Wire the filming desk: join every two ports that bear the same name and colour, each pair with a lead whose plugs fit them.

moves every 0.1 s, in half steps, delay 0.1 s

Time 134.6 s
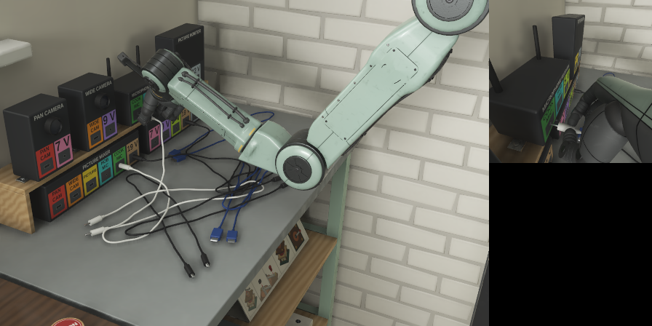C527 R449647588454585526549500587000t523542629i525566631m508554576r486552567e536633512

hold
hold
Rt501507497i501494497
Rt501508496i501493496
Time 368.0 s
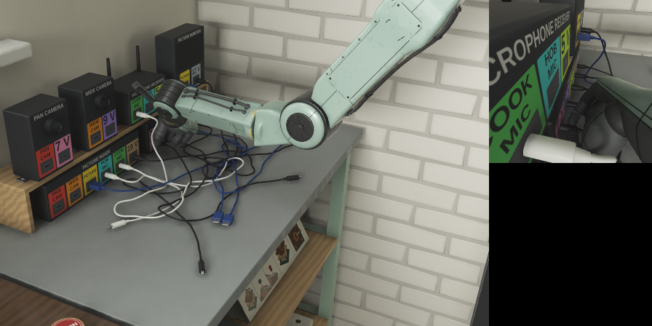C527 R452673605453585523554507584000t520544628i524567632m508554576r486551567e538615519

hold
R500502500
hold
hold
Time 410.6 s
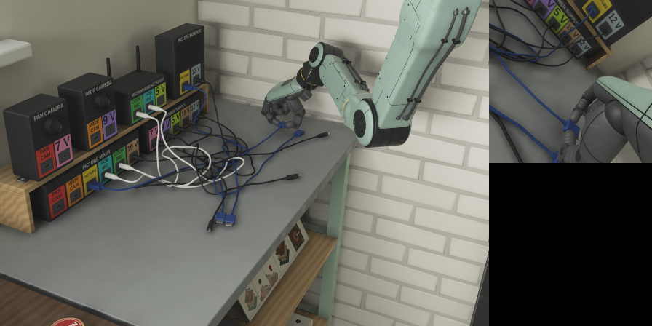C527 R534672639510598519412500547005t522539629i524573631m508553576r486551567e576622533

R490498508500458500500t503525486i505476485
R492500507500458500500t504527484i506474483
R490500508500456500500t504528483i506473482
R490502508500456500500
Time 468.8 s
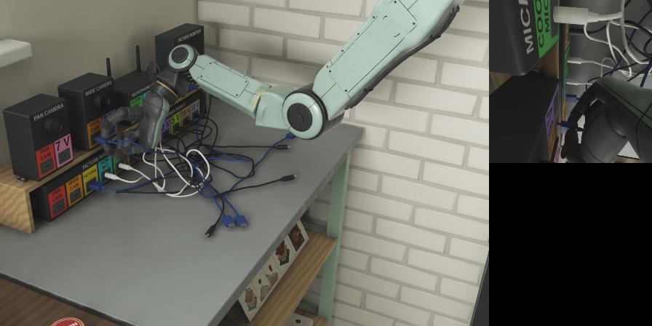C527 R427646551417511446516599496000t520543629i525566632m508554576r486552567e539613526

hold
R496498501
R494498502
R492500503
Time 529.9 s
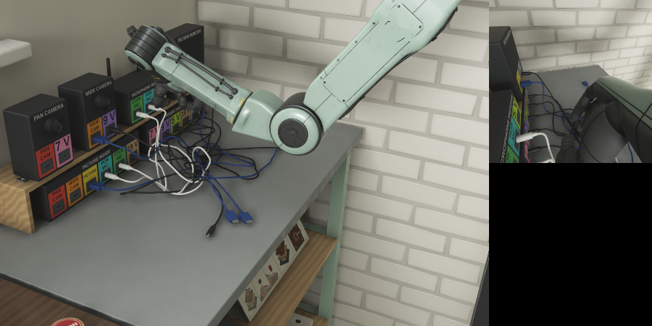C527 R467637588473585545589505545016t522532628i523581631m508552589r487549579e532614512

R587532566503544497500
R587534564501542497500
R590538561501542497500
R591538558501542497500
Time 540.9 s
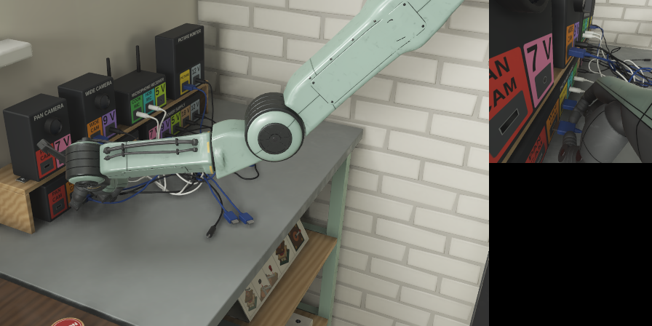C527 R420672534455585527548498588006t521538629i524572632m508554575r486552567e518607489

hold
Rt503518492i504482489m500500501
Rt504521490i505479487
Rt504523488i505477485
Rt505526486i506474483
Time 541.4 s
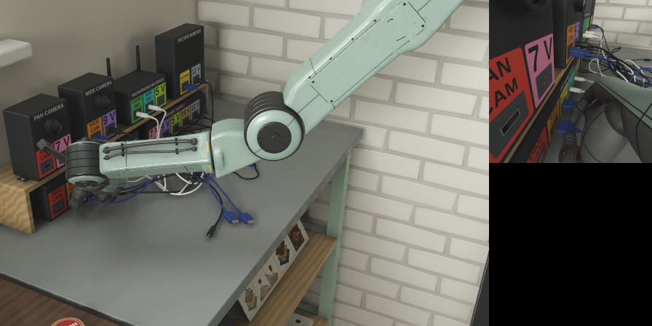C527 R420672534455585527548498588006t521538629i524572632m508554576r486552567e518606489

Rt505530483i507471480
R498500501500504500500
R497500499500508500500i507471479
R497500499500508500500
R496502501
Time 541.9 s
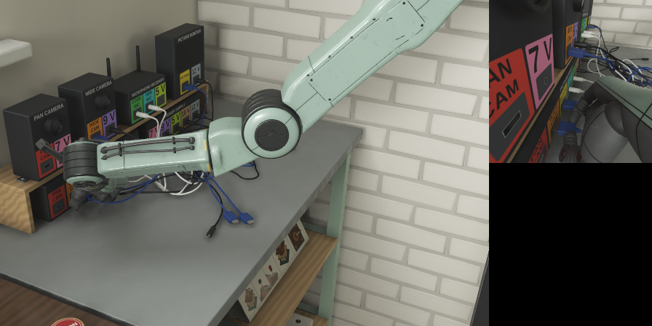C527 R420672534456585528551498586006t520538629i524572632m508554576r486552567e516605489

R492500503500502500500
R492500503500502500500
R492500503500502500500
R492500503
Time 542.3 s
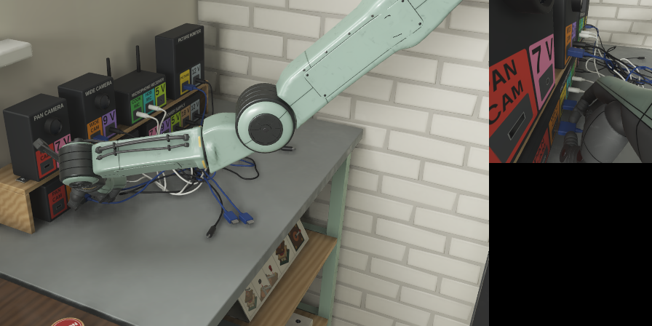C527 R420673534456585530553498585006t520538629i524572632m508554576r486552567e513602489

hold
hold
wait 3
R494500500498504501500
R495500497498508501500
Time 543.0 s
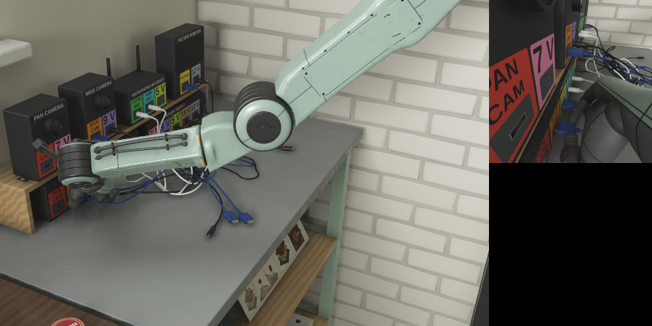C527 R419673534457585530554498584006t519538629i524572632m508554576r486552567e513602489

R496498499498506501500
R494500500
R491500503
R485498507
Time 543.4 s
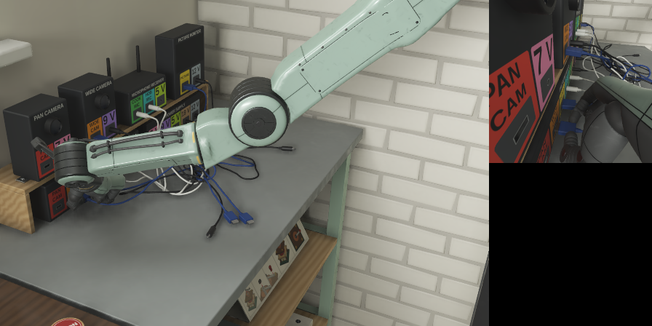C527 R419673534457585531557499582006t519538629i524572632m508554576r486552567e511599489

R480498509
R478498509t508529483
hold
R489498504
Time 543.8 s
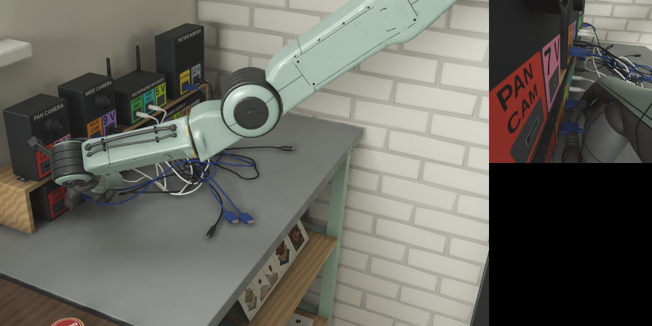C527 R418673535457585531557499582005t518539628i524572632m508554576r486552567e507595489

hold
hold
R491498503t508528484
R492500503t507521489i505478485m500499503r500499503
Rt505507497i502493494m500499507r500499506
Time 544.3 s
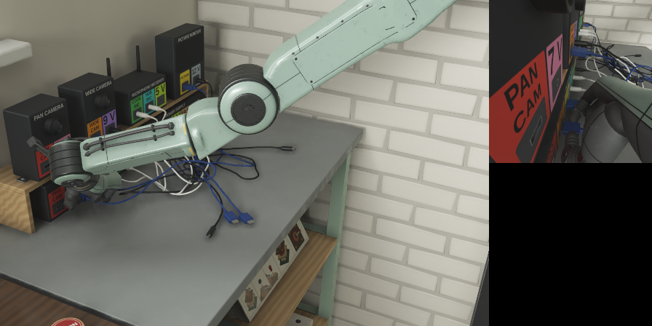C527 R417673535458585531557499582005t518539628i524572632m508554576r486552567e506594490

Rt505496501i500505498m500499512r500496509
R494498502t504495501i499506498m500499510r500498509
Rt504494501i499506499m500500507
R509502497499496498500i499505500r500500504
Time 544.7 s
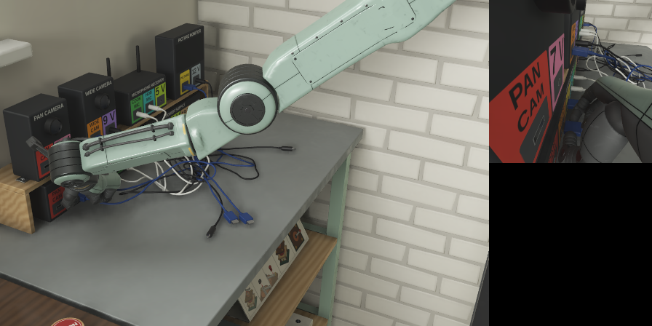C527 R416673535457585531557499582009t522536628i524576630m508552587r487548576e506594490

R519502494499492496500t500499500
R527504491497490497500i499504501r500500501
R525506492497490497500t499501500
R521506493497490499500i500500501
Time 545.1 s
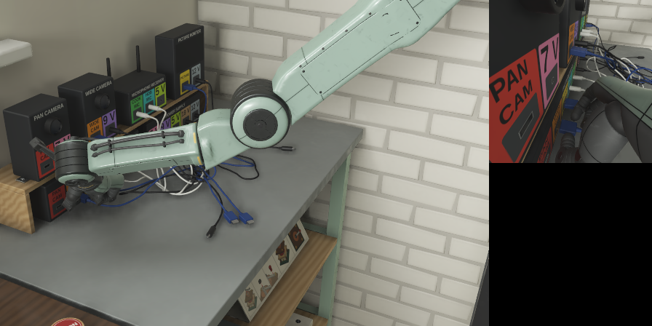C527 R419673534457586527553499585014t523533629i523580630m508553590r487548580e513602489

R511502494497492499500i500498500
R506502498i500497500
hold
Ri500499500
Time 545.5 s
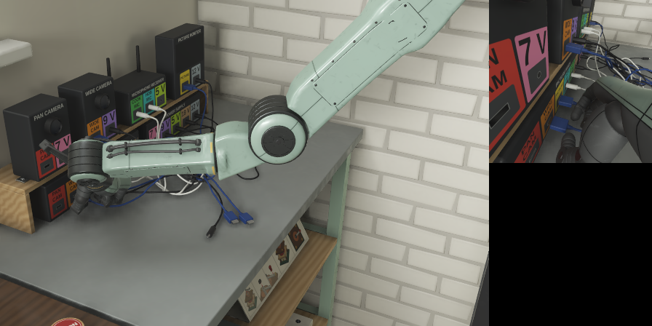C527 R422674532457587524548500588013t522534628i523580630m508553590r487548580e520608489

Rt500501500i500498500
R500502500t500504500i501495500
R503504501
R503504501i501495500
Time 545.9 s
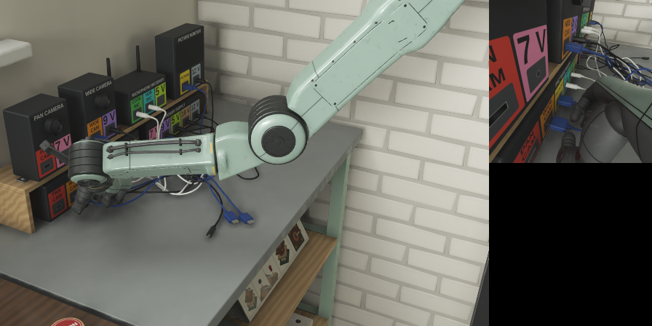C527 R422674532457587524548500588009t522536629i524576631m508553590r487548580e520608489

Rt500502500i500495500
Ri500495500
Rt500502500i500495500
Rt500502500i501495500
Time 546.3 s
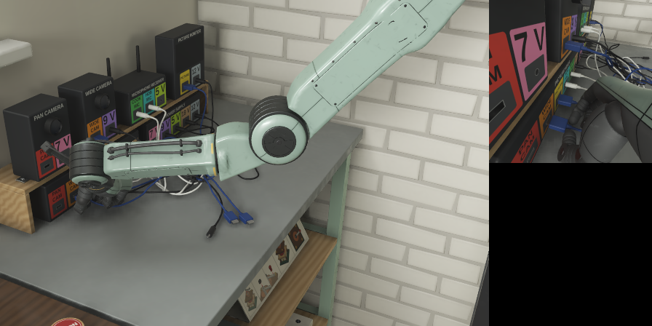C527 R423675533457587524548500588003t522539629i524570631m508553590r487548580e520608489

Rt500504500i501495500
R498498501t500504500i501495500
R497496499t500506497i501494497m500500499r500500499
R496494499t502518490i503483489m500500496r500500497
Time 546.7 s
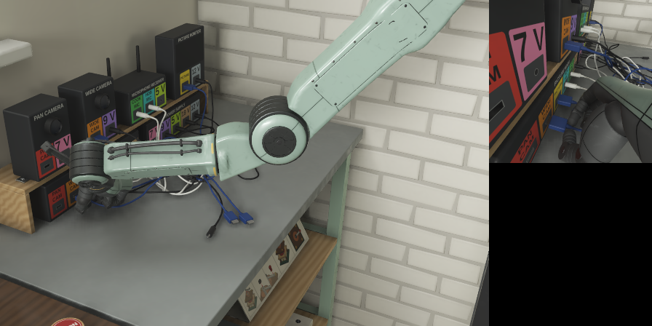C527 R423674533457587524548500588000t522540630i525567632m508553590r487548580e520608489

R494494502t504528483i506474481r500500496
R492496503t505530481i506473480m500500496
R491498503501500502500t504526484i505476483m500500496r500500496
R486498503501502502500t505526483i506476482m500500496
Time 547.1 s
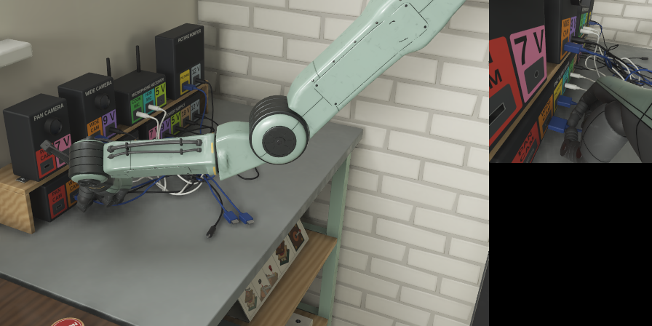C527 R423674533457587524548500588000t522545628i525563629m508553585r487548576e520608489

R482496504500504500500t505526483i506475482m500500496r500500497
R478494505500504500500m500500496r500501497
R475496506
R473494507501502502500t506526482i506474481m500500497r500501497
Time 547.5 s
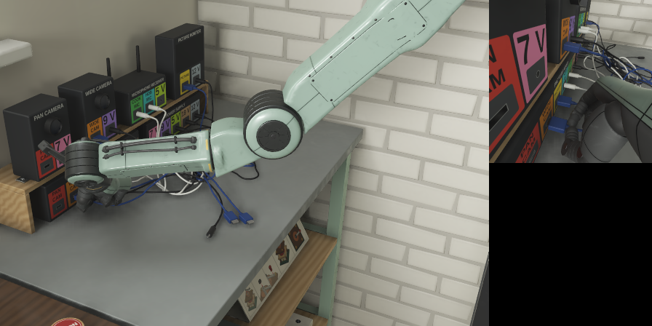C527 R422674533458587526551499586000t521546628i525563630m508553580r487549572e517606489

R478496505t506526482m500500497r500501497
R477496506499500503500
Rm500501498r500501498
hold
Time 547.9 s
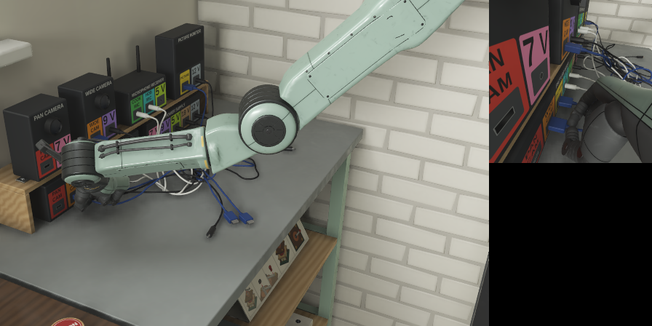C527 R422674533458587526553500585000t521547628i525563630m508553577r486550569e515603489

Rr500502499
R478496505
R487498504500496500500
R493500504500492500500
R499500503
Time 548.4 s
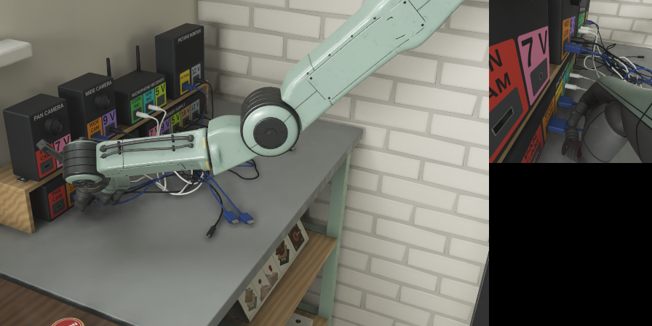C527 R422674533458587526551500586000t520547628i525563630m508554576r486552568e516604489

R501500502500496500500
R501502502500496500500
hold
R498500501
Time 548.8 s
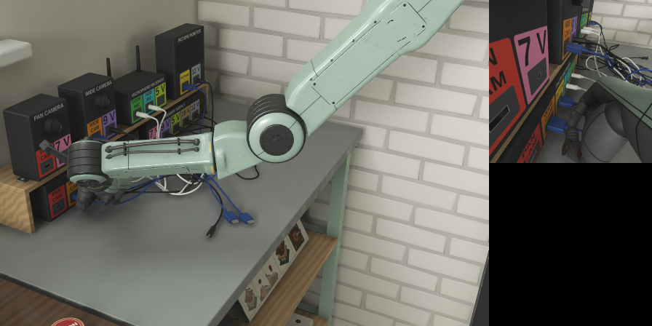C527 R422674533457587524549500587000t520546628i525562630m508554576r486552568e519607490

hold
hold
R496500501t505517489i504485488m500500502r500498503
R495500504t503500498i500503497m500499509r500499506
Rt502488501i498515500m499500509r500497510
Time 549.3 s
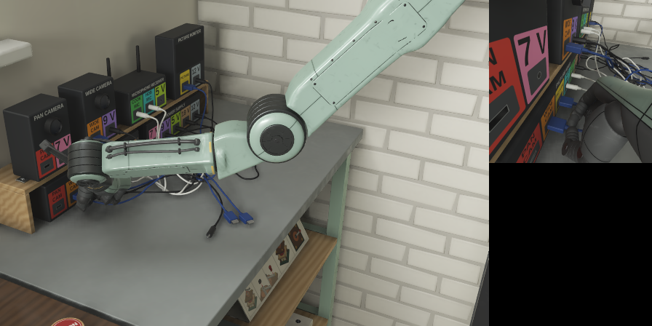C527 R422674533457587524549500587000t520546628i525562630m508554576r486552568e519607490

Rt502486502i498517501m500499506r500499507
R503502501t502486502i498516502m500500503r500499506
R509500495t501490502i499507501m500500503r500499503
R522498489t501497500i500501500m500500505
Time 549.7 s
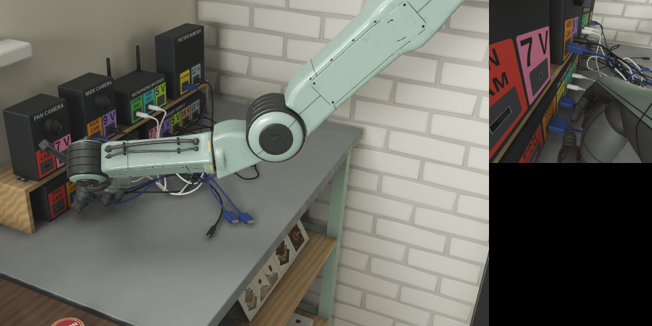C527 R422674533457587524548500587013t522534629i523579630m508553585r487549577e519607490

R534492482t500502500i500498500
R544476479
R546462478
R538460481
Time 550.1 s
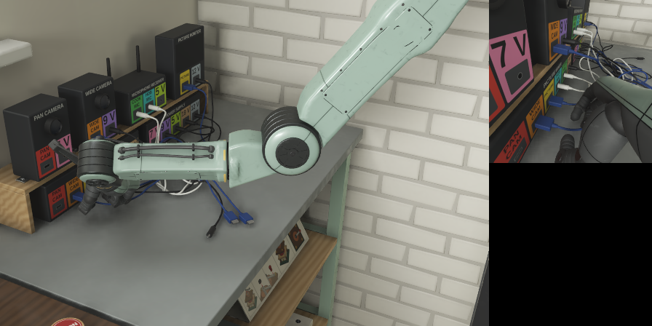C527 R429671530457587524548500587015t523532629i523580630m508553590r487548580e527614488

R525464487
R511480494
R502494499
hold
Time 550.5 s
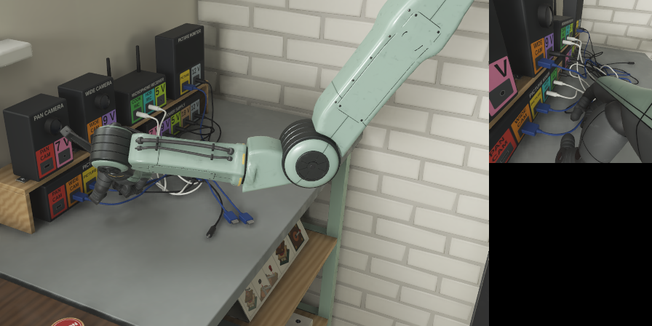C527 R435664527457587524548500587014t523533629i523579630m508553590r487548580e534618487

R500500500
R504498501i500498500
R521486499t500500499i500499500
R540474506499500498500t500505498i501494498m500500498r500500498
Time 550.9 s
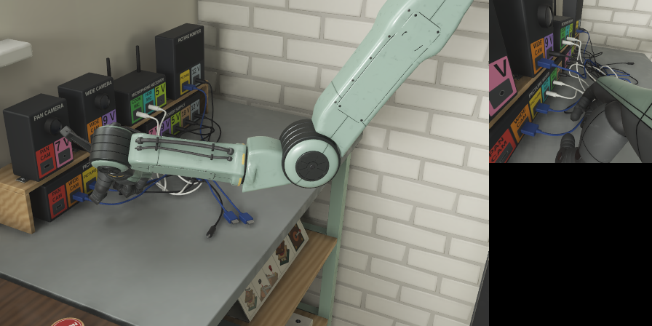C527 R435664527457587524548500587014t523533629i523579630m508553590r487548580e534618487

R563468523495496491500t499501500i500499500m499500500r500500501
R581470540491492486500t500502499i501498499r500500501
R591474558492492484500t500506498i501494498m500500498r500500498
R594480568492490482500t500500501i500501501m500500501r500501500
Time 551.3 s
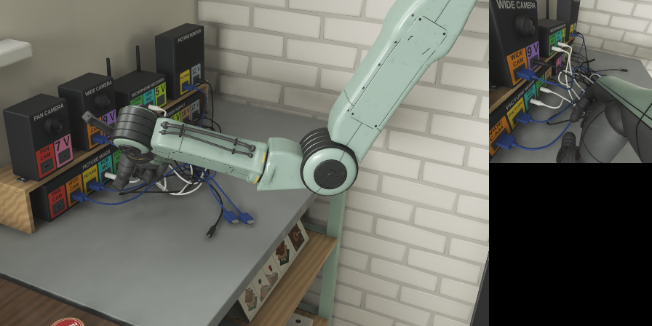C527 R448658531461590520546500589010t522535628i524576630m508553589r487548580e544624490

R594484572491490480500t500499501m500500501r500500501
R592488575492490477500r500500502
R591492577493490479500
R590494580493490479500
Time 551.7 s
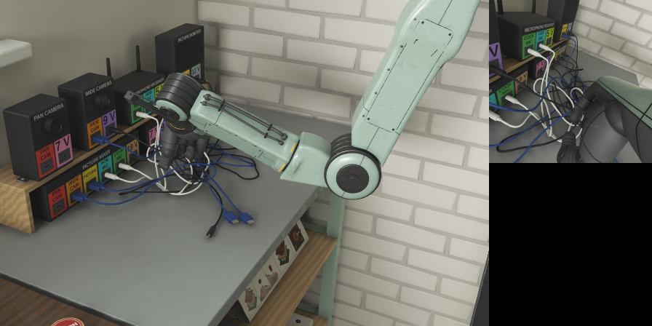C527 R469654546474596511538500592009t522536628i524577631m508553590r487548580e556628495

R590496582493490479500
R588498580495490478500
R586500581494490477500
R585502583497492478500
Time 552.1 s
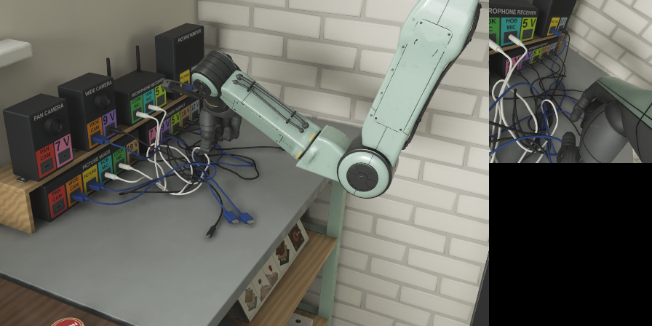C527 R490653564488599503530501595010t522536629i524577631m508553590r487548580e564630499

R585504583497490478500
R585506583497490478500
R582508587497490478500
R580512587497490478500
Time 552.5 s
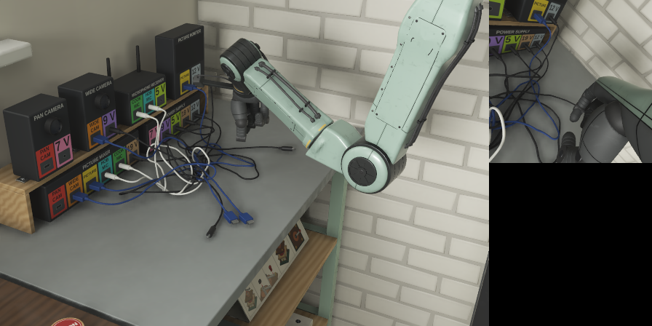C527 R510654582504600498523501597010t522536629i524577631m508553590r487548580e567630504

R578518588499490477500
R575524585499490477500
R563528574500492481500
R546532561502494487500
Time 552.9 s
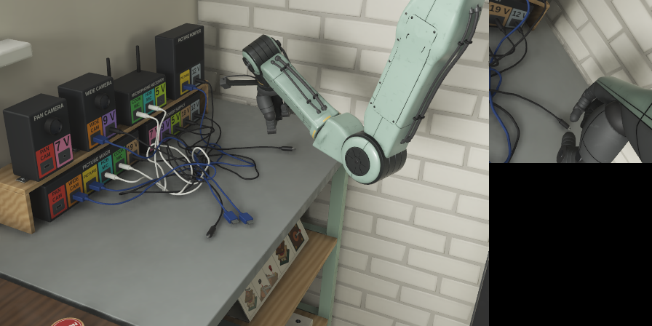C527 R528658601521598496515501599010t522536629i524577631m508553590r487548580e568629510

R525532542502496493500
R508528525
R499516509
hold
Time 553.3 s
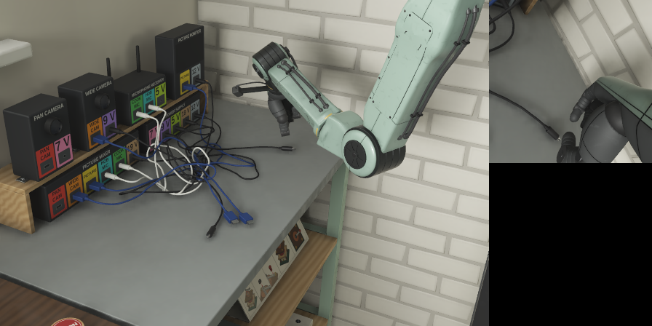C527 R535664611527596496512501599010t522536629i524577631m508553590r487548580e569628514

R500500500
R500500500
R500502500
R502512499
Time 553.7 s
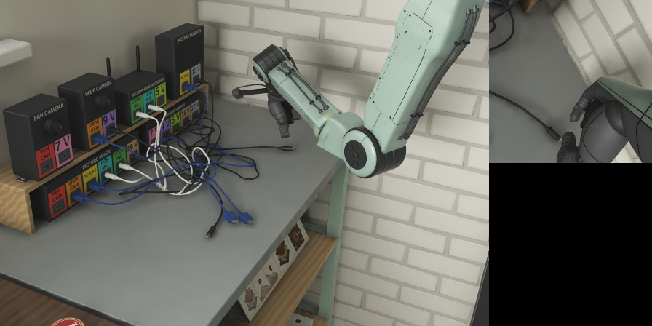C527 R535665611527596497512500599010t522536629i524577631m508553590r487548580e569628514

R504524501
R506536500
R506544500
R504544499
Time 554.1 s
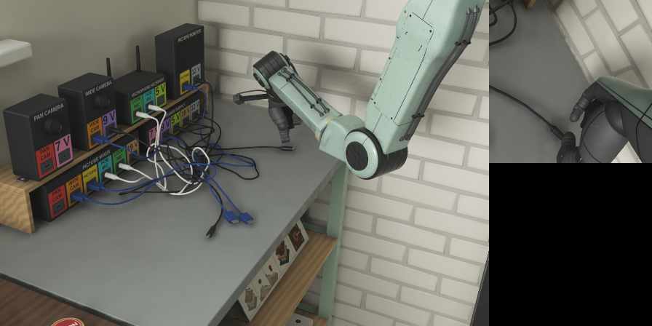C527 R536670611527596497512500599010t522536629i524577631m508553590r487548580e570628513

R502536499
R500526500
R500516500
hold
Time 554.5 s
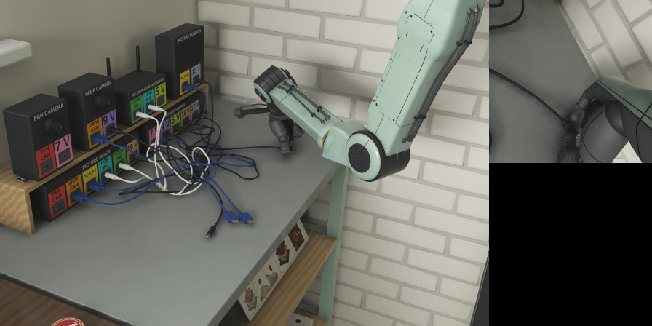C527 R537678611527596497512500599010t522536629i524577630m508553590r487548580e570629512

Ri499501501
hold
hold
Rt500502500i500500501
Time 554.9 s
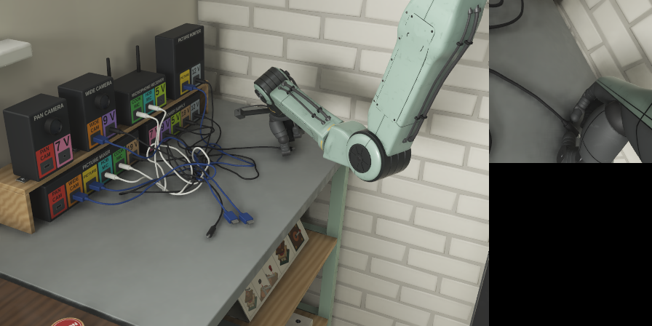C527 R537678611527596498512499599010t522536628i524576629m508553590r487548580e571629511

Rt500505500i500497501
hold
Ri500496501
Ri500496501
hold
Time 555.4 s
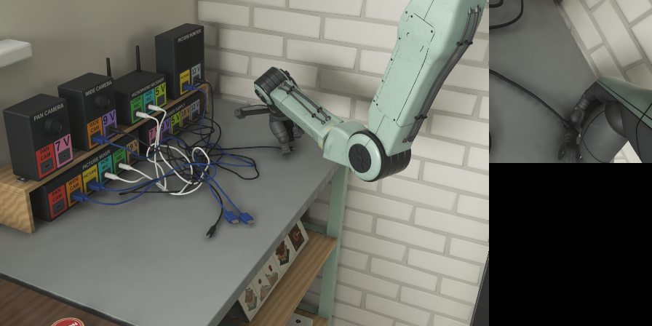C527 R537678611527596498512499599004t522540628i524574629m508553590r487548580e571629512

Rt500501500i500497501
Rt500503500i500497501
Ri500497501
Rt500500501i500497501
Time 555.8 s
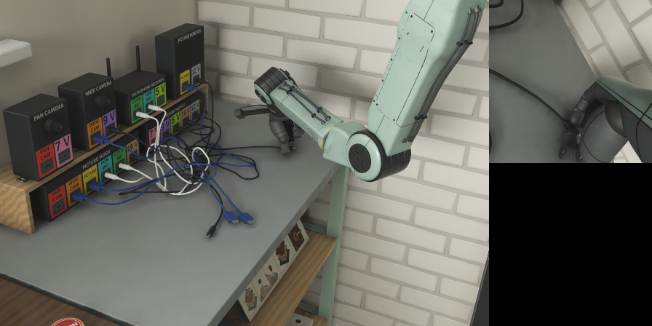C527 R537678611527596498512499599001t522541628i524570629m508553590r487548580e571629512

Rt500500499i500500501m500500499r500500499
Rt500502498i500498499m500500497r500500497
Rt501503498m500500496r500500496
R499500496t501504498i501497499m500500496
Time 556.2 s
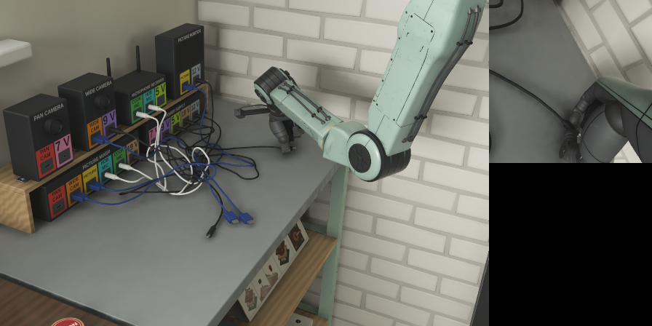C527 R537678611527596498512499599000t522542628i524569629m508553589r487549579e571629512

R499492498t501503499m500500496r500500496
R500482500m500500496
R500476500500498500500t500502500i500498500m500500496r500500497
R500482500500488500500t500501500i500499500m500500496r500501497
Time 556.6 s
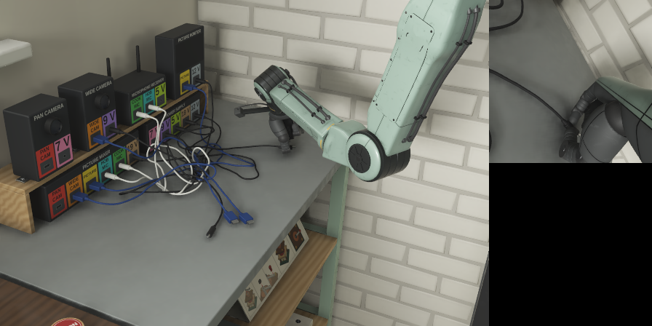C527 R537676611527596497512500599000t523543628i525569630m508553583r487549574e570629512

R501490502499474498500m500500498
R499494504499460498500t500502500i500498499r500501499
R500494506500452500500m500500501
R503496508501452502500
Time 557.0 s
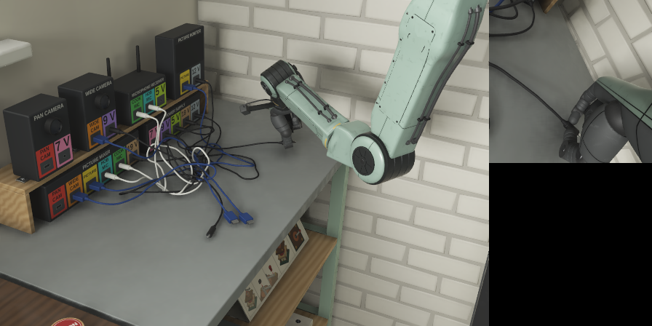C527 R536673612528596502493500600000t522542628i525569630m508553580r487550571e573630509

R501496508501452502500t500503499i500497499
R501496508500450500500m500500499r500501499
R501496510500450500500t501504498i501496498m500501497r500501498
R501498510501450502500r500501497
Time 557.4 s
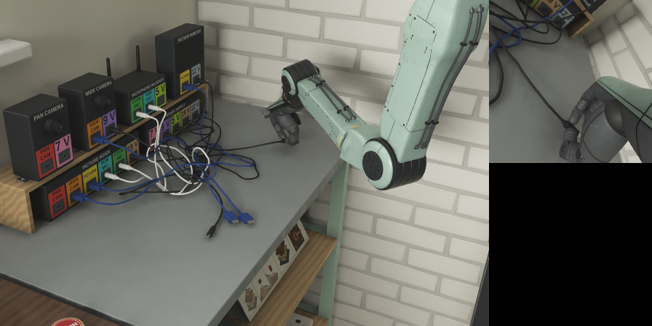C527 R536672614525596512457500590000t522543629i524569630m508553581r487550572e577631506

R501500510501450502500i501496498m500501497
R501500510500450500500r500501498
R499498511500450500500m500500498
R500498513500450500500t500504499
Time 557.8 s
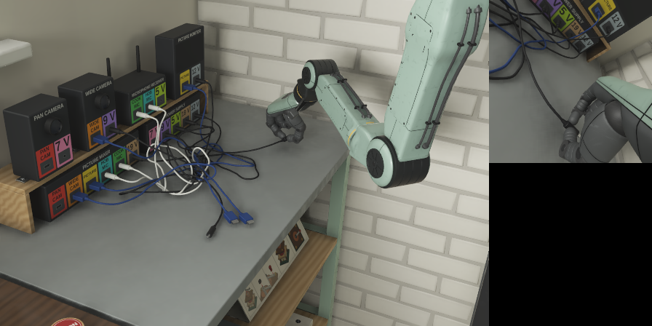C527 R536672617519596521426500567000t523543628i525569630m508554577r487551569e579631508

R502500512500450500500
R501500510500450500500
R499500511500450500500
R500500513498450501500
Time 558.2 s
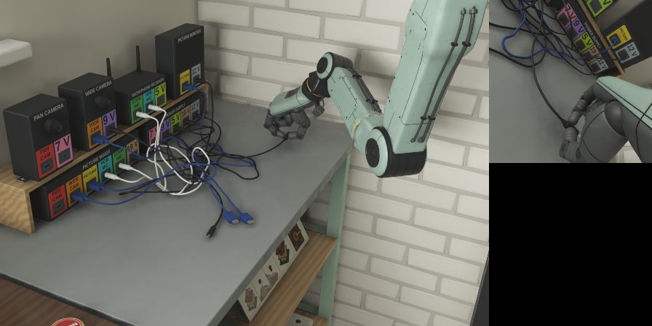C527 R536672619509596527406500535000t522543629i525569630m508554576r487552568e580629515

R502502512498452501500
R502502512500452500500
R502502512499450498500
R499502511499450498500
